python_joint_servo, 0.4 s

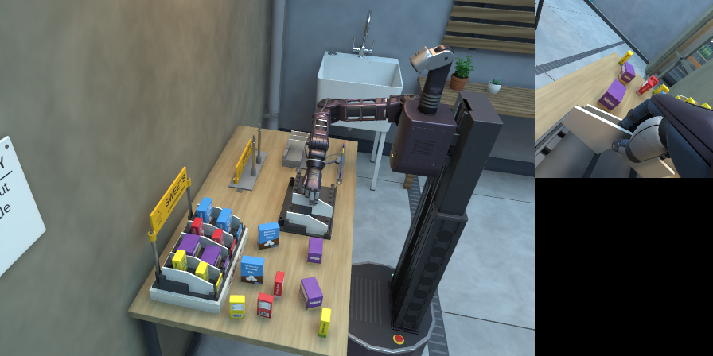R joints 80 6 -91 99 77 -49 5, 378 203 108, 0 7 -100, 0 100 7, 0, tips 13 34 104, 19 46 105, 5 45 105, -8 34 48, -16 32 49. Torso joints 676. Base. Camera 354 1283 965, 14 -80 -58, -98 -20 4
arm.servo_j([1.404, 0.110, -1.585, 1.734, 1.349, -0.852, 0.079])
arm.gripper.move(0.000)
arm.move_thumb(0.013, 0.034, 0.104)
arm.move_index(0.019, 0.046, 0.105)
arm.move_middle(0.005, 0.045, 0.105)
arm.move_ring(-0.008, 0.034, 0.048)
arm.move_little(-0.016, 0.032, 0.049)
torso.move(0.676)
base.move(0.000, 0.000, 0.000)

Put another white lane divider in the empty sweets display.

arm.servo_j([1.365, 0.121, -1.595, 1.691, 1.390, -0.810, -0.042])
arm.move_thumb(0.016, 0.057, 0.093)
arm.move_index(0.017, 0.035, 0.100)
arm.move_middle(0.004, 0.034, 0.099)
arm.move_ring(-0.009, 0.035, 0.048)
arm.move_little(-0.015, 0.032, 0.049)
